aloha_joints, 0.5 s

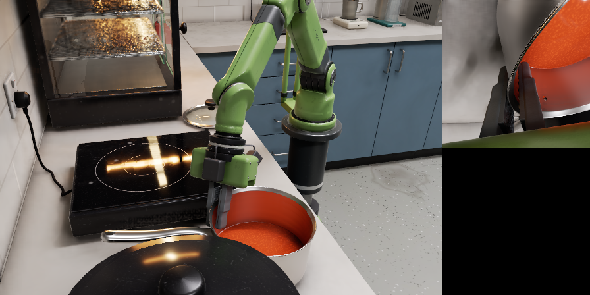R joints -45 41 87 1 36 -17, 382 406 54, 21 33 -92, -72 69 8, 8. Camera 517 952 520, -22 -85 -47, -97 25 1
[-0.779, 0.710, 1.510, 0.010, 0.621, -0.293, 0.08]

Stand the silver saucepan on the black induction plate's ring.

[-0.742, 0.603, 1.419, -0.034, 0.858, -0.380, 0.01]
